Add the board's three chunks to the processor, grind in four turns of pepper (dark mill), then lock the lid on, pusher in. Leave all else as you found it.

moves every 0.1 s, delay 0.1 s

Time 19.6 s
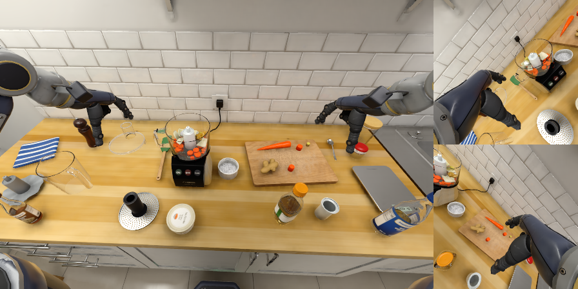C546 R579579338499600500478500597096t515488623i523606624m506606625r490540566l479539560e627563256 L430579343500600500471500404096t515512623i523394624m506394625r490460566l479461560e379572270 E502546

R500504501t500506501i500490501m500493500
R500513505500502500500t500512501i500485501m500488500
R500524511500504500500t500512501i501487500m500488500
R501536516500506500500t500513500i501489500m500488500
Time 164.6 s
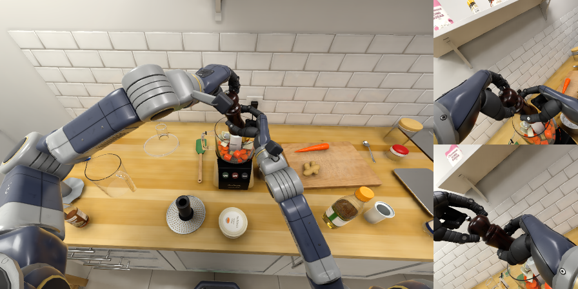C546 R518583356421507561556466576035t515521624i523571625m506571625r490543556l478542551e572635248 L513564351537583542461555426044t515483625i524425626m507424626r490460566l479461559e413573306 E502546

Lt501480495i499510498m499511496l501500497
Lt501479496r500500497
L500499498500499500500t501479496i499511498m500512497r500500497l501499497
Lr500500497
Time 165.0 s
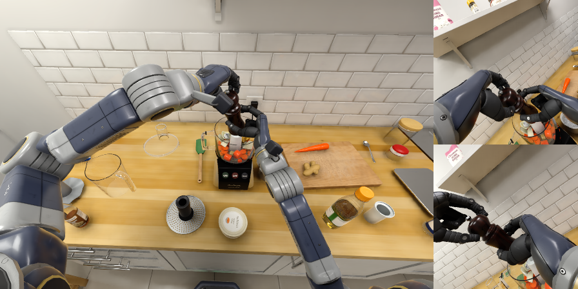C546 R518582356421507561556466576035t515521624i523571625m506571625r490543556l478542551e572635249 L513564351537583542461555426042t515482624i524425625m506425625r490460562l479461557e413573306 E502546

Lr500500497l500500498
Lr500499497l500500498
hold
Lr500499498l500499498
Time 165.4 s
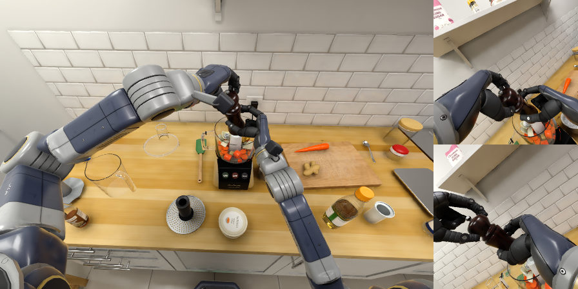C546 R518582356421507561556466576035t515521624i523571625m506571625r490543556l478542551e572635249 L513564351536583542462555425042t515482624i524426625m507425625r490459559l479460554e414573307 E502546

hold
Lr499499498l500499498
hold
hold
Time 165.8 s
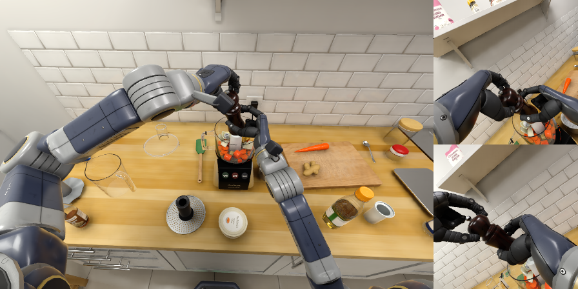C546 R518582356421507561556466576035t515521624i523571625m506571625r490543556l478542551e572635249 L513564351536583542462555426042t515482624i524426625m507425625r490458557l478459551e414573307 E502546

hold
hold
hold
hold
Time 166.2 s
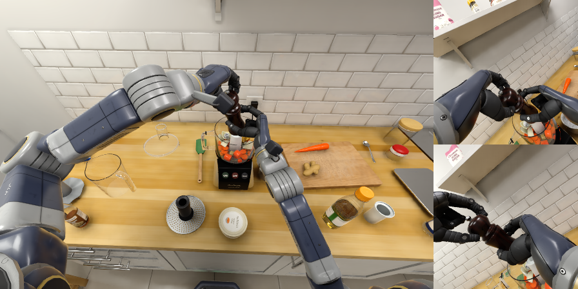C546 R518582356421507561556466576035t515521624i523571625m506571625r490543556l478542551e572635248 L513564351536583542462555426042t515482624i524426625m507425625r490458556l478459551e414573307 E502546

hold
hold
hold
hold
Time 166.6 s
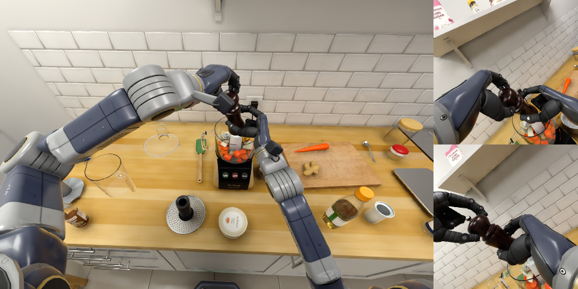C546 R518582356421507561556466576035t515521624i523571625m506571625r490543556l478542551e572635248 L513564351536583542462555426042t515482624i524426625m507425625r490458556l478459551e414573307 E502546

hold
hold
Rt502521495i500490498m499489496
hold
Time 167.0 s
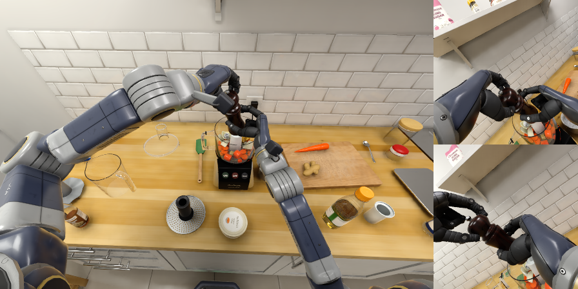C546 R518582356421507561556466576035t515521624i523571625m506571625r490543556l478542551e572635249 L513564351536583542462555426042t515482624i524426625m507425625r490458556l478459551e414573307 E502546

hold
hold
hold
hold
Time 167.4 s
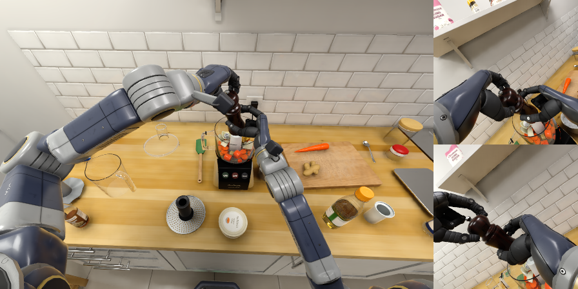C546 R518582356421507561556466576035t515521624i524571625m506571625r490543556l478542551e572635249 L513564351536583542462555426042t515482624i524426625m507425625r490458556l478459551e414573307 E502546

hold
hold
hold
hold
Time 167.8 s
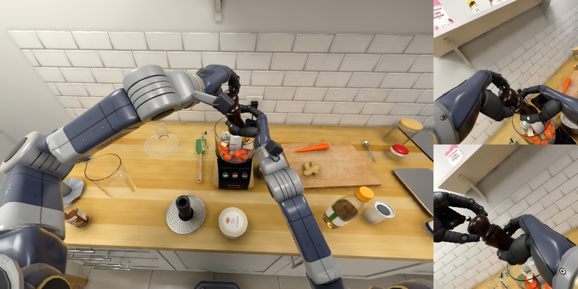C546 R518582356421507561556466576035t515521624i524571625m506571625r490543556l478542551e572635249 L513564351536583542462555426042t515482624i524426625m507425625r490458556l478459551e414573307 E502546

hold
hold
hold
hold
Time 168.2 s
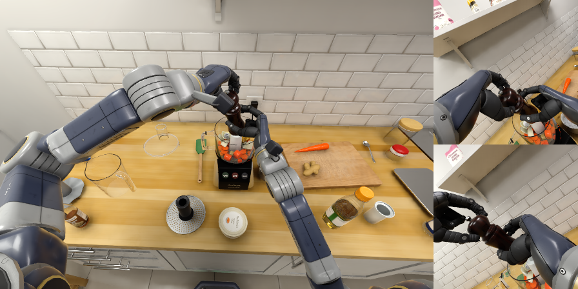C546 R518582356421507561556466576035t515521624i524571625m506571625r490543556l478542551e572635249 L513564351536583542462555426042t515482624i524426625m507425625r490458556l478459551e414573307 E502546

hold
hold
hold
Lt503479495i498511498r500499500l500499500
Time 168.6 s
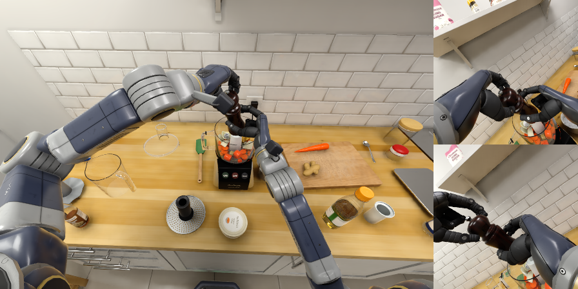C546 R518582356421507561556466576035t515521624i524571625m506571625r490543556l478542551e572635249 L513564351536583542462555426042t515482624i524426625m507425625r490458556l478459551e414573307 E502546

hold
hold
hold
hold
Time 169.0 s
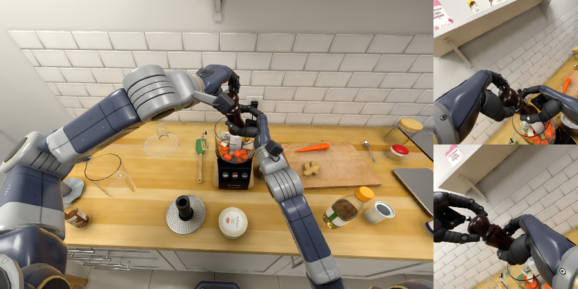C546 R518582356421507561556466576035t515521624i524571625m506571625r490543556l478542551e572635249 L513564351536583542461555426042t516482624i524426625m507425625r490457556l478458551e414573307 E502546

hold
hold
hold
hold
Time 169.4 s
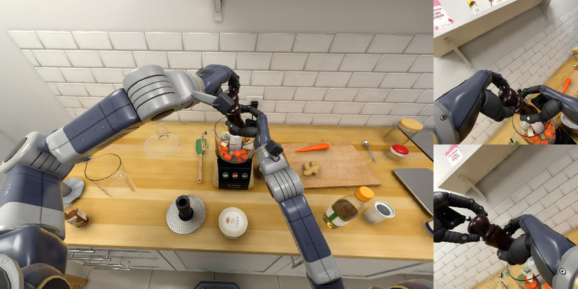C546 R518582356421507561556466576035t515521624i524571625m506571625r490543556l478542551e572635249 L513564351536583542461555426042t516482624i524426625m507425625r490457556l478458551e414573307 E502546

hold
hold
hold
hold
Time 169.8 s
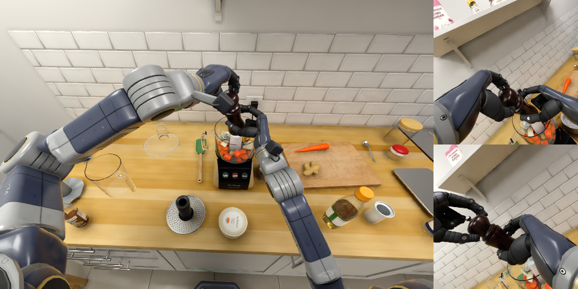C546 R518582356421507561556466576035t515521624i524571625m506571625r490543556l478542551e572635249 L513564351536583542461555426042t516482624i524426625m507425625r490457556l478458551e414573307 E502546

hold
hold
hold
hold
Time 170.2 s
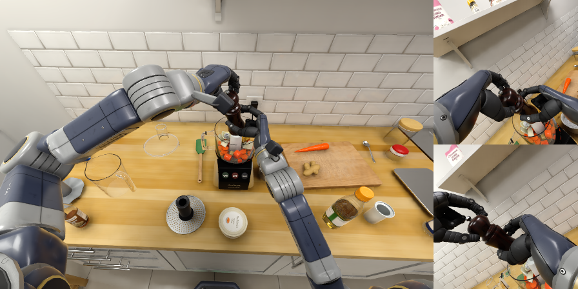C546 R518582356421507561556466576035t515521624i524571625m506571625r490543556l478542551e572635249 L513564351536583542461555426042t516482624i524426625m507425625r490457556l478458551e414573307 E502546

hold
hold
Rt502511498i499495499m500495499
Rt499500500i500499500m500499500
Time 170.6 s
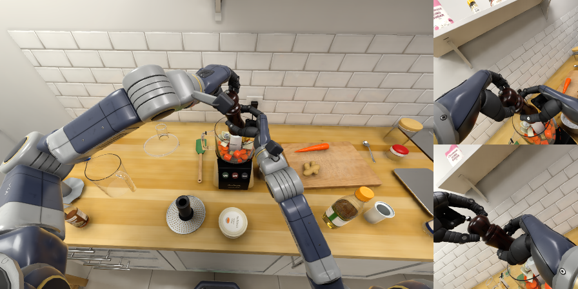C546 R518582356421507561556466576035t515521624i524571625m506571625r490543556l478542551e572635249 L513564351536583542461555426042t516482624i524426625m507425625r490457556l478458551e414573307 E502546

Rt500499500i500502500m500501500 Lt501479496m500511498
Rt500498500i500503500m500503500
Rt500497500i500504500m500504500
Rt500493500i500508500m500508500r500499502l500499501
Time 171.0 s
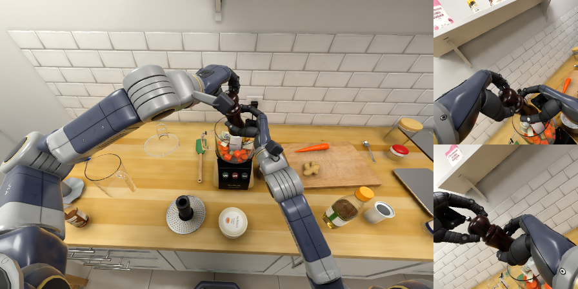C546 R518582356421507561556466576041t514518624i523573626m506573625r490543556l478542551e572635249 L513565351536583542461554426042t516483624i524426625m507425626r490457556l478458551e414573307 E502546

Rt501487500i500512500m500512500r500498506l500500503
Rt501491500m500510500r500499504l500499504
Rt501496500r500499503l501497504
Rr500499505l501498505
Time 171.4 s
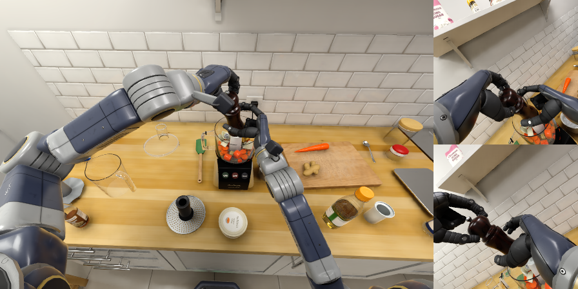C546 R518582356421507561556466576064t515507624i523585626m506585625r490541560l478541554e572635249 L513565351536583542461554425042t515483624i524426625m507426626r490457556l478458551e414573307 E502546

R505499495t500495500i500506500m500506500
R514499488r500500504
R522499482499500500500l500500501
R528498478499500499500e485504472
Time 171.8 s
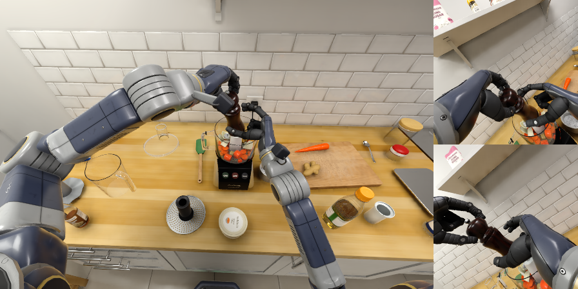C546 R523582352422508562556467576074t515502624i524591626m506591625r490540566l478539559e571636242 L513565351536583542461554425042t515483624i524426625m507426626r490457556l478458551e414573306 E502546

R532496476496499497500e483503477
R535495476491498493500e507499492
R537498477484497489500e545491510
R541501478477496485500e572481526
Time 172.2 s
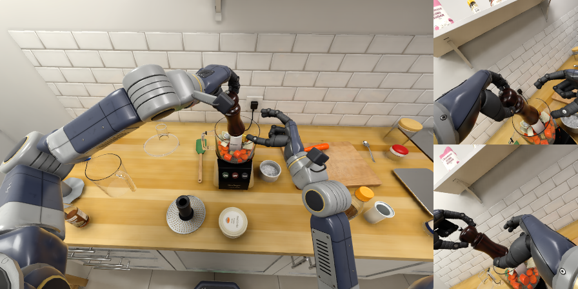C546 R536581343421519559553471580075t515502624i524591626m506591625r490540566l478539559e568637237 L513564351536583542461554425042t515483624i524426625m507426626r490457556l478458551e414573307 E502546

R542500479474496483500e578469537
R540497480474496483500e577456537
R534497483477496486500e564453527
R525497487483497489500e545460517
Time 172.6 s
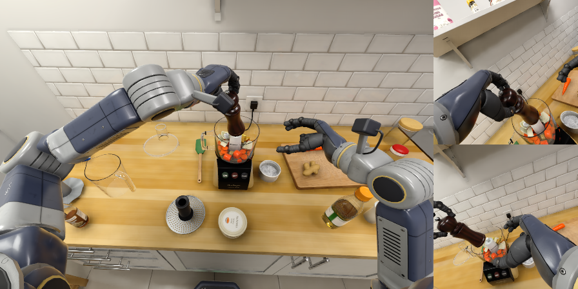C546 R544582332428556540543491590075t515502624i523591626m506591625r490540566l478539559e589624247 L504563349536583542461554425042t515483624i524426625m507426626r490457556l478458551e404572305 E502546

R515497492490499493500
R506498496496500496500
hold
hold
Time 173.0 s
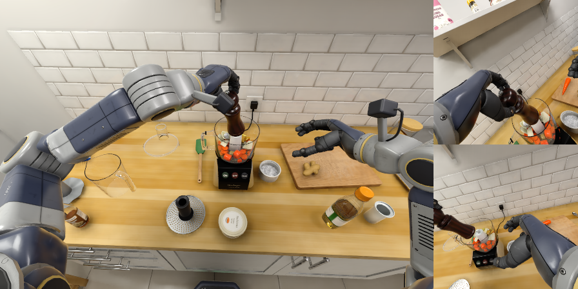C546 R550582329432567531541500591075t515502624i523591626m506591625r490540566l478539559e601612251 L504563349536583542461554425042t515483624i524426625m507426626r490457556l478458551e405572305 E502546

hold
hold
R499498499
hold
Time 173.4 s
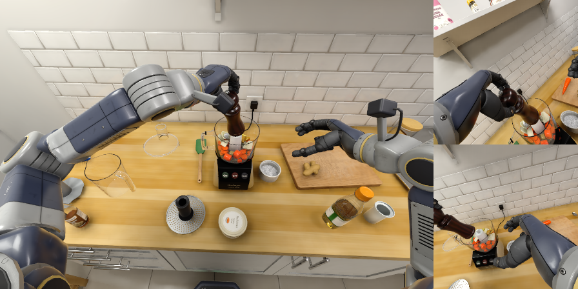C546 R550582329432567531541500591075t515502624i523591626m506591625r490540566l478539559e602612251 L504563349536583542461554425042t515483624i524426625m507426626r490457556l478458551e405572305 E502546

hold
R499499499
hold
hold
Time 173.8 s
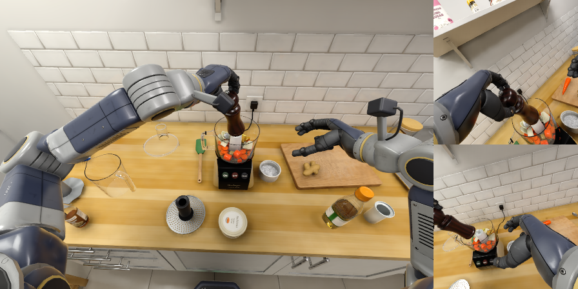C546 R550582329432567531541500591075t515502624i523591626m506591625r490540566l478539559e602612251 L504563349536583542461554425042t515483624i524426625m507426626r490457556l478458551e405572305 E502546

hold
hold
hold
hold
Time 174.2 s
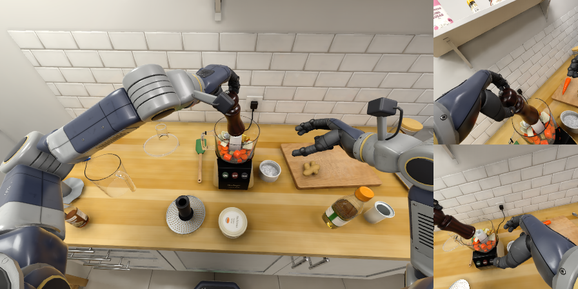C546 R550582329432567531541500591075t515502624i523591626m506591625r490540566l478539559e602612252 L504563349536583542461554425042t515483624i524426625m507426626r490457556l478458551e405572305 E502546

hold
hold
hold
hold
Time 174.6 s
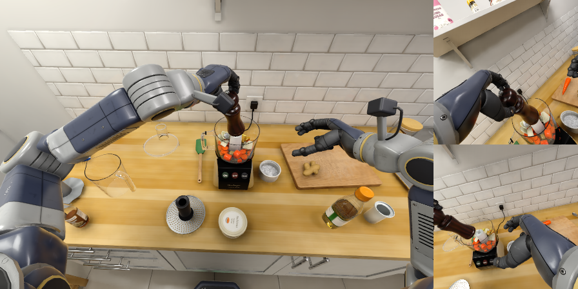C546 R550582329432567531541500591075t515502624i523591626m506591625r490540566l478539559e602612252 L504563349536583542461554425042t515483624i524426625m507426626r490457556l478458551e405572305 E502546

hold
hold
hold
hold
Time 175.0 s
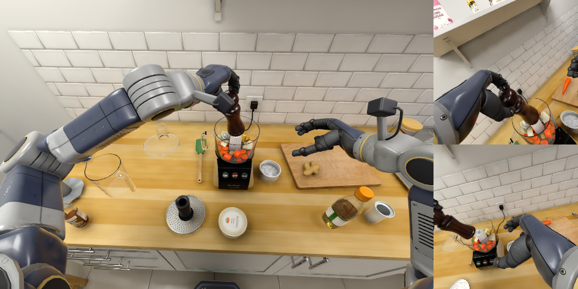C546 R550582329432567531541500591075t515502624i523591626m506591625r490540566l478539559e602612252 L504563349536583542461554425042t515483624i524426625m507426626r490457556l478458551e405572305 E502546

hold
hold
hold
hold
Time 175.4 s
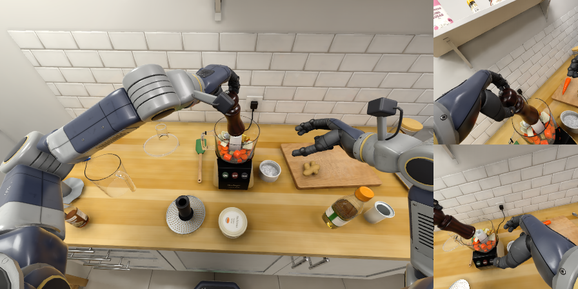C546 R550582329432567531541500591075t515502624i523591626m506591625r490540566l478539559e602612252 L504563349536583542461554425042t515483624i524426625m507426626r490457556l478458551e405572305 E502546

hold
hold
hold
hold
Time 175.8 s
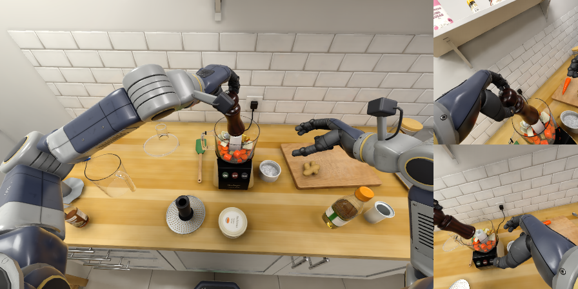C546 R550582329432567531541500591075t515502624i523591626m506591625r490540566l478539559e602612252 L504563349536583542461554425042t515483624i524426625m507426626r490457556l478458551e405572305 E502546

hold
hold
hold
hold
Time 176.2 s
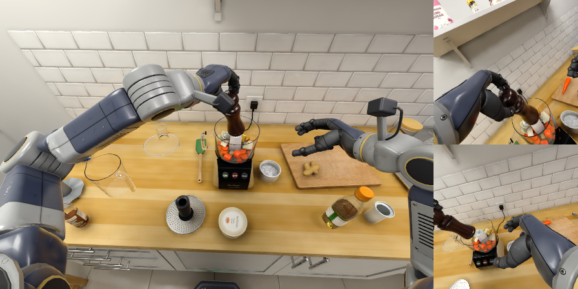C546 R550582329432567531541500591075t515502624i523591626m506591625r490540566l478539559e602612252 L504563349536583542461554425042t515483624i524426625m507426626r490457556l478458551e405572305 E502546

hold
hold
hold
hold
